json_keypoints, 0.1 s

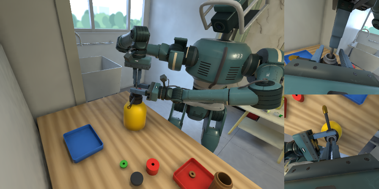R 301 -359 267, 1 0 -100, 9 -100 0, 7. L 300 -368 234, 9 -100 0, -100 -9 0, 50. Base. Camera 851 -161 534, -83 -25 -50, -33 94 7
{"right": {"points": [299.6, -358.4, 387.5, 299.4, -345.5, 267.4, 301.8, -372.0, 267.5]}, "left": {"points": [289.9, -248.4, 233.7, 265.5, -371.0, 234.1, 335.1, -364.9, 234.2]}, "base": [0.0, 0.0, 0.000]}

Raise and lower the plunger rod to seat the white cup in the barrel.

{"right": {"points": [299.8, -358.3, 387.5, 298.6, -336.0, 267.4, 302.6, -381.5, 267.6]}, "base": [-0.1, 0.0, 0.000]}
